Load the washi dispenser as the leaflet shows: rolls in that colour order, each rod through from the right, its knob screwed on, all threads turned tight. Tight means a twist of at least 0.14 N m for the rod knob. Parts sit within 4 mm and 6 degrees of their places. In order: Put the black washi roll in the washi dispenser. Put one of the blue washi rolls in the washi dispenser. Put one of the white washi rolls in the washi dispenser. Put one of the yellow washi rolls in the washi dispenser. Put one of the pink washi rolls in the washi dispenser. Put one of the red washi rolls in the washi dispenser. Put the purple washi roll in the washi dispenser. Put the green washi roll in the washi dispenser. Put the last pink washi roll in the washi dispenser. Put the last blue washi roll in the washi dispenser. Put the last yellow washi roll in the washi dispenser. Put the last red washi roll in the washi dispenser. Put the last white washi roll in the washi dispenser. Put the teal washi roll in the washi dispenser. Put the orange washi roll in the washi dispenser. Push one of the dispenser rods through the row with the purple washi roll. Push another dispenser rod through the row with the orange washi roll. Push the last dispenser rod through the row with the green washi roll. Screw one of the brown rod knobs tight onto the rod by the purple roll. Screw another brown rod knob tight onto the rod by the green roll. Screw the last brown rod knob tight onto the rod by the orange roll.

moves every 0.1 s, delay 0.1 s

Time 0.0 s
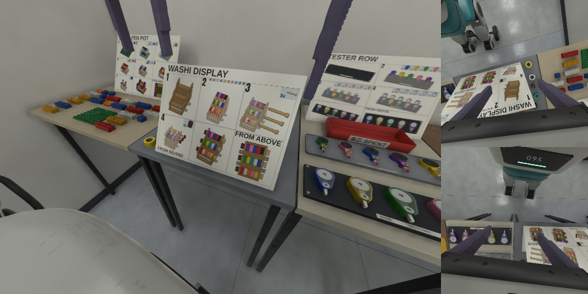C539 R544517291500600500415500552128e571469223 L456512357500600500414500552128e420479301

hold
R500498500 L500498500
R500494500e500494500 L500494500e500494500
R500487500e500486500 L500488500e499487500
R500481500e500481500 L500482500e500481500
R500477500e499480501 L500477500e502479500
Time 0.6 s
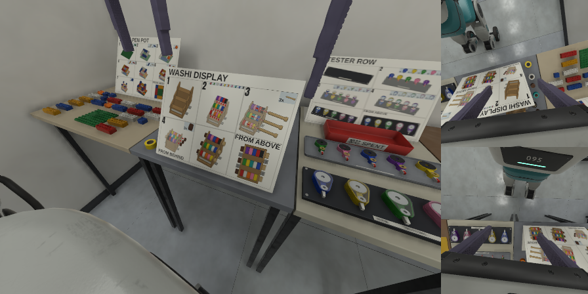C539 R544517291500600500415500552128e570470223 L456511357500600500414500552128e420480301

R500475500e499480501 L500474500e504478500
R500477500e499480501 L500476500e503479500
R500480500e500480500 L500479500e500480500
R500480500e500480500 L500481500e499480500
R500480500e500480500 L500481500e500480500
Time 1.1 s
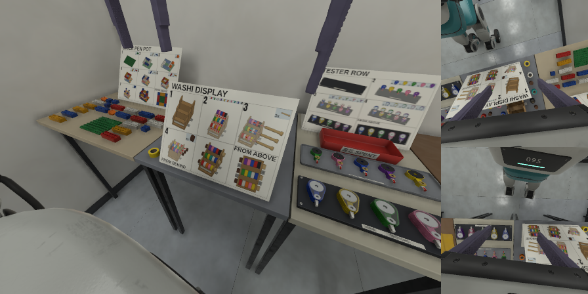C539 R544515291500600500415500552128e570471223 L456510357500600500415500552128e422480301

R500481500e500480500 L500481500e499481500
R500481500e500480500 L500481500e499480500
R500481500e500480500 L500481500e499480500
R500480500e500480500 L500479500e500480500
R500479500e500480500 L500479500e500480500
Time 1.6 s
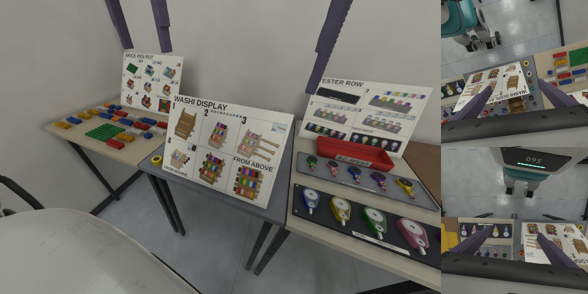C539 R544516291500600500415500552128e570470223 L456510357500600500415500552128e421480301

R500480500e500480500 L500481500e499480500
R500481500e500480500 L500481500e499480500
R500482500e501480500 L500482500e499480500
R500485500e502480499 L500485500e496481500
R500491500e502486499 L500491500e496487500
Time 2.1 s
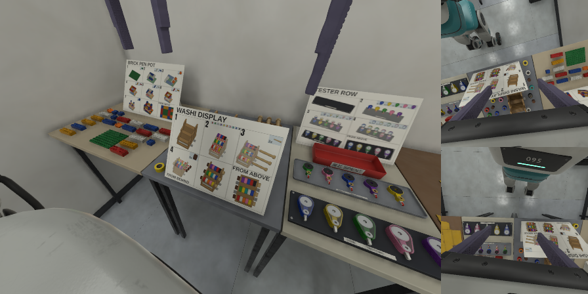C539 R544516291500600500415500552128e570470223 L456511357500600500415500552128e421480301

hold
hold
hold
hold
hold
R500500500 B500500503
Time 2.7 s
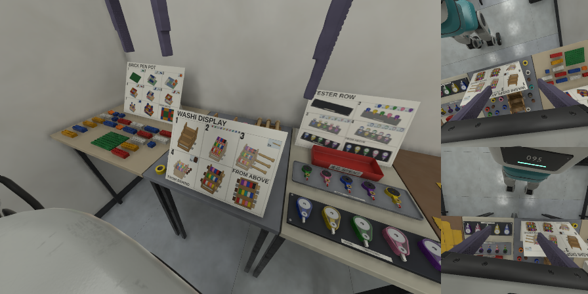C539 R544517291500600500415500552128e571469223 L456512357500600500414500552128e420479301

B500500508
B500500516
B500500523
L498500500 B500500530
R499500500 B500500536
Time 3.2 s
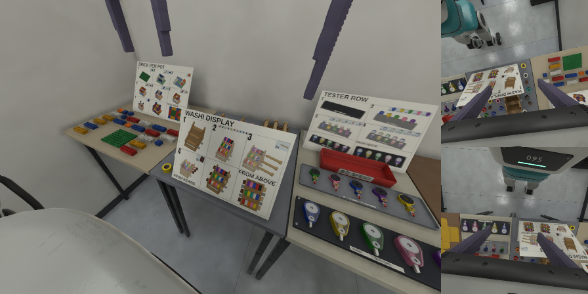C539 R544517291500600500415500552128e571469222 L456512357500600500415500552128e421479302

B500500543
B500500549
B500500554
B500500559
B500500564
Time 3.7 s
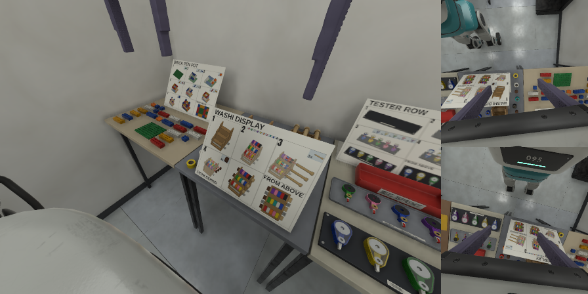C539 R544517291500600500415500552128e571469221 L456512357500600500414500552128e422479303

R499499501 L499500500 B500500569
B500500573
B500500576
B500500578
L500499499 B500500580
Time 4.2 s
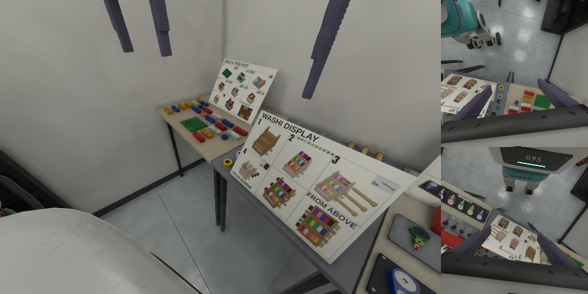C539 R544517291500600500415500552128e571469221 L456512357500600500414500552128e422479303

B500500582
B500500583
B500500583
B500500582
B500500581
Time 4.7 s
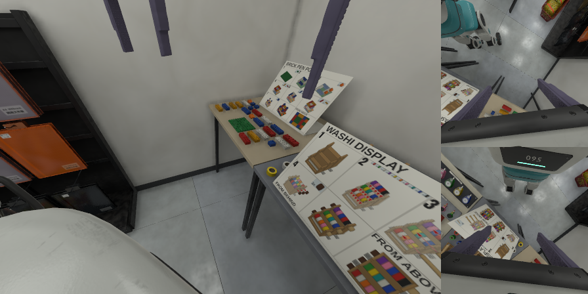C539 R544517291500600500415500552128e571469221 L455512357500600500414500552128e422479303

B500500580
B500500578
B500500575
B500500572
B500500568
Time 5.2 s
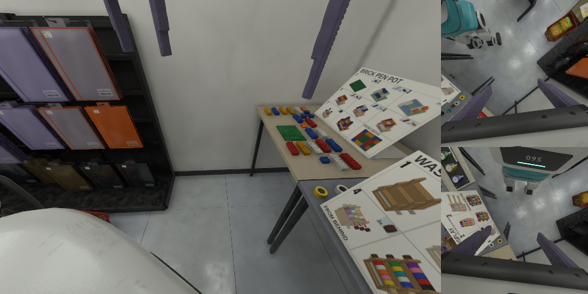C539 R544517291500600500415500552128e571469221 L456512357500600500414500552128e422479303

B500500563
B500500558
B500500553
L501500500 B500500547
R501500499 B500500541
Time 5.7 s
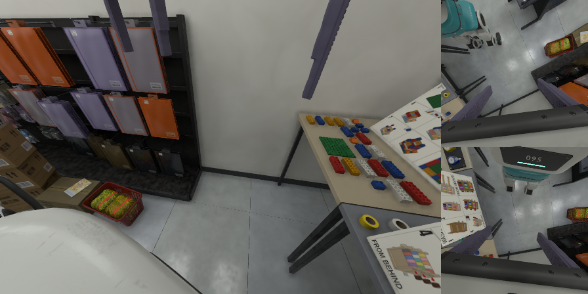C539 R544517291500600500415500552128e571469222 L456512357500600500415500552128e421479302

B500500535
B500500528
B500500521
L501500500 B500500514
R501500500 L502500500 B500500507
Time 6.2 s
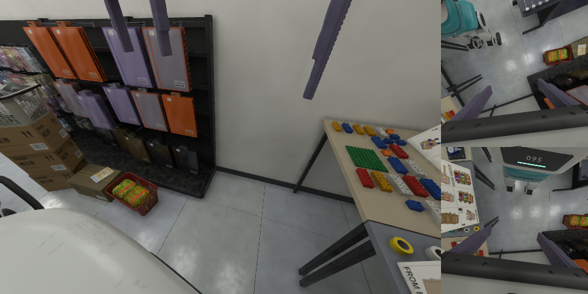C539 R544517291500600500415500552128e571469223 L456512357500600500415500552128e420479302

B501500500
B504500493
B508500485
B511500477
B515500469
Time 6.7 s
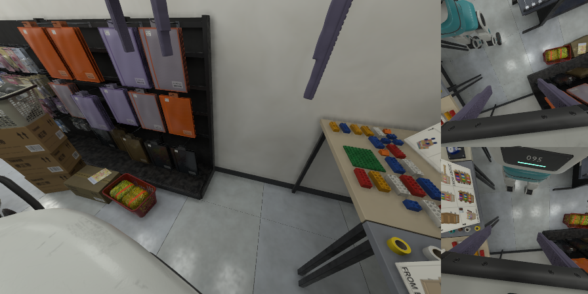C539 R544517291500600500415500552128e571469223 L456512357500600500415500552128e419479300

L501500501 B519499462
R501500500 B522499456
R502501500 B525499449
L501500500 B528499443
B530498438
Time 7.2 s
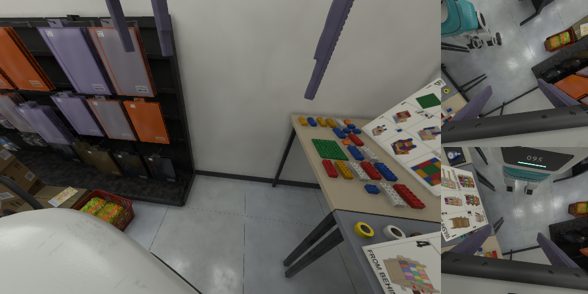C539 R545517291500600500415500552128e570469223 L456512358500600500415500552128e418479299

B532498434
B535497429
L501500500 B537497425
B538497422
B539497420
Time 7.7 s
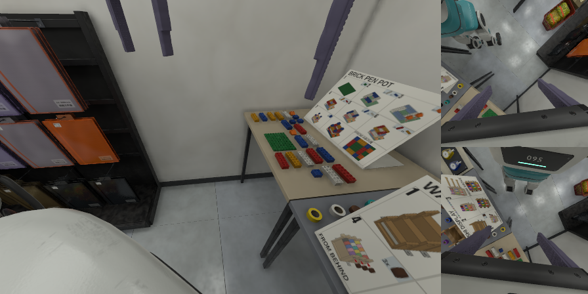C539 R545517291500600500415500552128e570469223 L456512358500600500415500552128e417479297

B540497419
B540497418
L501500500 B540497418
B540497419
B539497420
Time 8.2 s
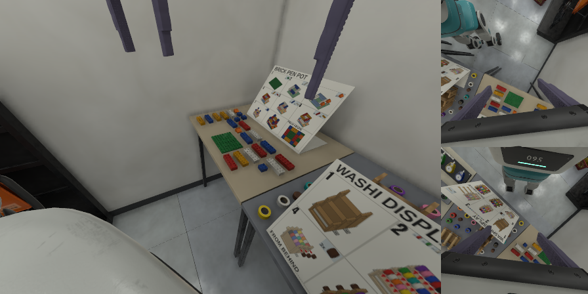C539 R545517291500600500415500552128e570469223 L457512358500600500415500552128e417479297

B538497422
B537498425
B535498428
B533498432
B531498437
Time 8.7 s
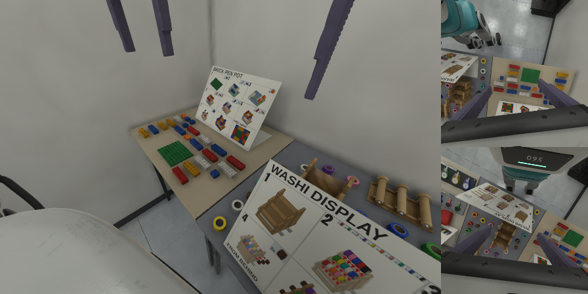C539 R545517291500600500415500552128e570469223 L457512358500600500415500552128e418479298

B528499443
L499500499 B525499448
B522499454
B519499461
B516499469
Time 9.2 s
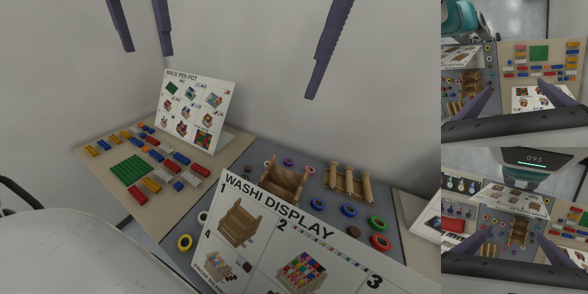C539 R545517291500600500415500552128e570469223 L456512357500600500415500552128e419479299

L499499500 B512500476
B508500483
R498499500 L498500499 B504500491
hold
hold
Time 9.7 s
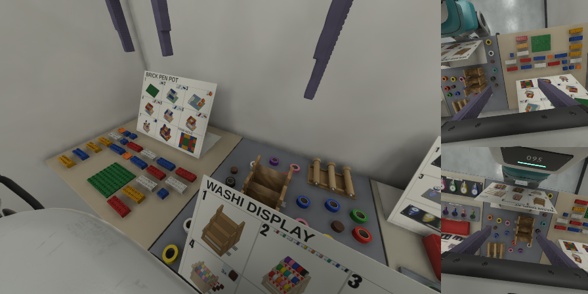C539 R544517291500600500415500552128e571469223 L456512357500600500415500552128e420479301

L499500500
hold
hold
L487499510505499500460
L472498521510497501460
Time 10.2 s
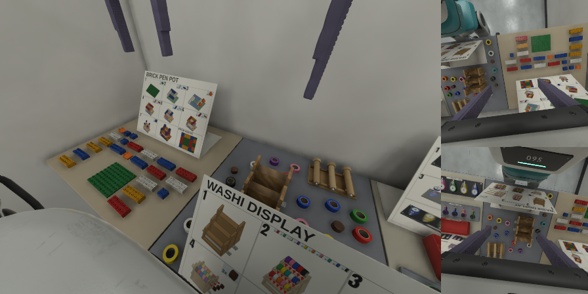C539 R544517291500600500415500552128e571469223 L455512358500600501414499552128e420479301

L456497531515496502460
L445496539519496503460
L438495541521496505460
L434494540521497507471
L431494537521498508500
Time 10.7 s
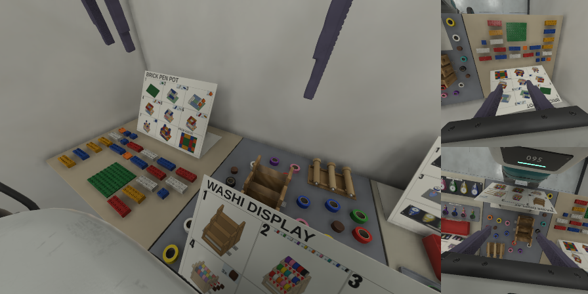C539 R544517291500600500415500552128e571470223 L424509379492593536412477541058e404485296

L430495535520499510500
L429496533519500512500
L429496533519502515500
L429498533520505519500e469533490
L433499534520507522500
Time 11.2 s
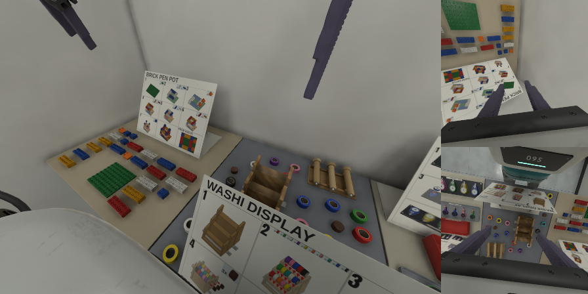C539 R544517291500600500415500552128e571470223 L386507398475570567423444530058e387500291

L451500532517509523500
L470501530515511523500
L480501529514511523500
L496499531514514525500e490538501
L518496534515518529500e493520496
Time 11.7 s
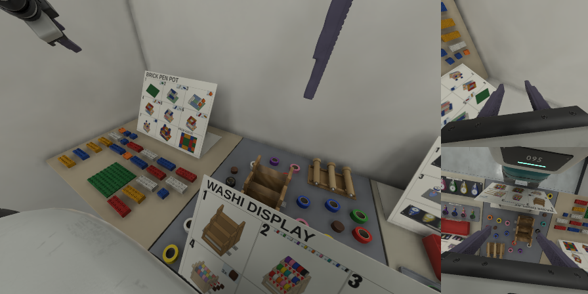C539 R544517291500600500415500552128e571469223 L369508413469538587455413522058e378519291

L536495533516520531500
L555494528516522530500
L569492522516523529500
L577490514516522527500
L579490506516521525500
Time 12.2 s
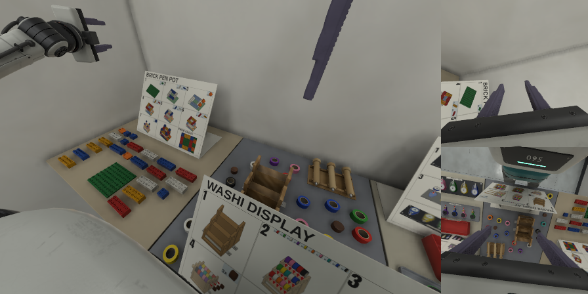C539 R544517291500600500415500552128e571469223 L397504428497498600515401498058e376526291

L579489499515519522500
L578489493515518521500
L577490487515518520500
L572492483515517518500
L558493483513514514500
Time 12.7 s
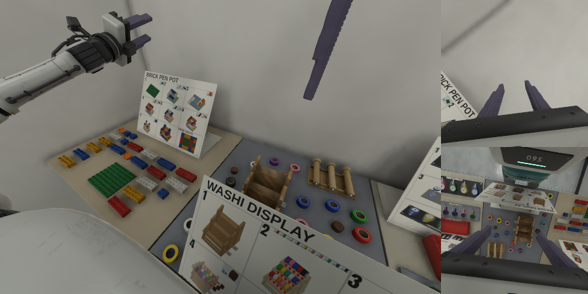C539 R544517291500600500415500552128e571469223 L440499424537476590545420460058e380534299

L545495485510511511500
L539496486508509510500
L543497482509510511500
L555496473513513514500
Re500501500 L565499464516515516500e509500512
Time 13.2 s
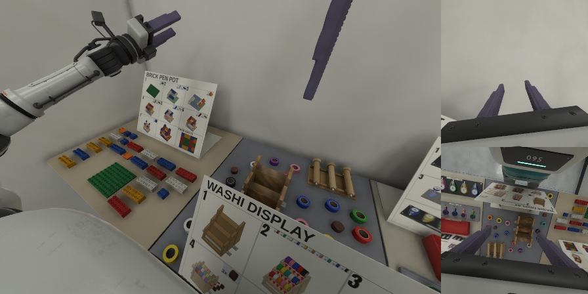C539 R544517291500600500415500552128e571469223 L466497414560470574550442436058e384539305

L567502459517516517500
L565504455519517517500
L562508452519517517500
L559511449519516517500
L556514445520517518500
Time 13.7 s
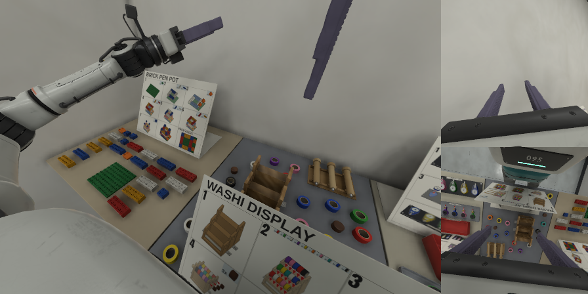C539 R544517291500600500415500552128e571469223 L502499390587474541538484409058e390539312

L552519443522518518500
Re500500501 L547524441523518518500e514494512
L541530440524518519500
L536534439525519520500
L530541440527520521500
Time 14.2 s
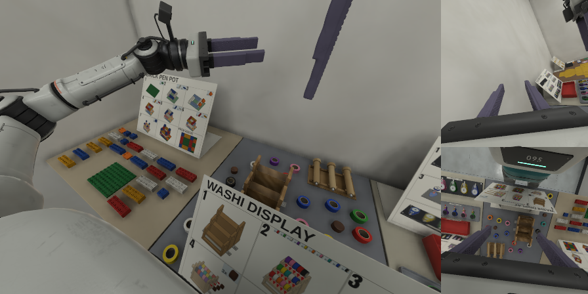C539 R544517291500600500415500552128e571470223 L527512357600498502503535406058e398536318

L523547442529522522500
L514554446531522524500e521485512
L503559452533523526500
L492561463535523528500
L482560477535523529500
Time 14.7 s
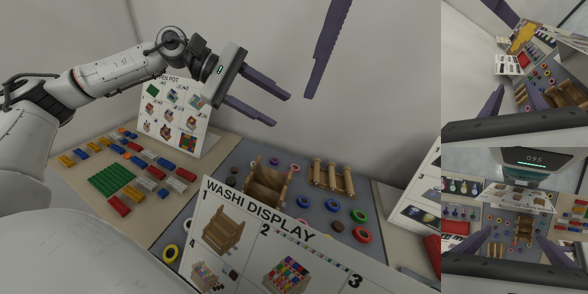C539 R544517291500600500415500552128e571470223 L535540328584549476446568450058e408531325

L472556491535522530500
L463548505536520531500e519477504
L457538516535519531500e517476502
L454524526533516531500e516478501
L456513530529513528500e513482500
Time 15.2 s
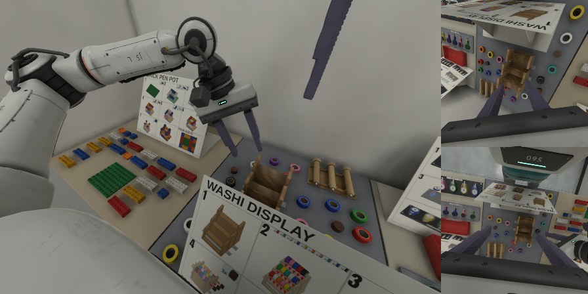C539 R544517291500600500415500552128e571470223 L516567329536593502408535519058e418521328

L466505526522509521500e509487499
L477501517514505514500
L489500508506502507500
hold
hold
